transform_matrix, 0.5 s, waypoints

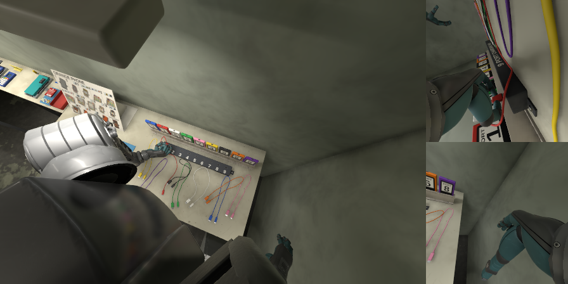R 251 -266 257, -1 0 -100, 100 0 -1, 96, tips 15 -12 123, 21 106 124, 4 106 125, -13 107 122. L 136 449 59, 85 46 -25, -48 87 -5, 4, tips 17 -33 106, 18 -60 108, 6 -45 63, -10 -43 56. Base. Camera 191 42 967, 19 25 -95, 80 -59 0
right matrix: -0.002 1.000 -0.012 0.251 1.000 0.002 -0.002 -0.266 -0.002 -0.012 -1.000 0.257; gripper: 0.096; thumb: 0.015 -0.012 0.123; index: 0.021 0.106 0.124; middle: 0.004 0.106 0.125; ring: -0.013 0.107 0.122
left matrix: -0.198 -0.482 0.853 0.136 -0.163 0.875 0.456 0.449 -0.967 -0.049 -0.252 0.059; gripper: 0.004; thumb: 0.017 -0.033 0.106; index: 0.018 -0.060 0.108; middle: 0.006 -0.045 0.063; ring: -0.010 -0.043 0.056
base: 0.000 0.000 0.000

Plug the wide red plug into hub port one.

left matrix: -0.200 -0.483 0.853 0.133 -0.163 0.875 0.457 0.449 -0.966 -0.048 -0.253 0.057; gripper: 0.000; thumb: 0.019 -0.046 0.100; index: 0.021 -0.048 0.102; ring: -0.011 -0.042 0.056
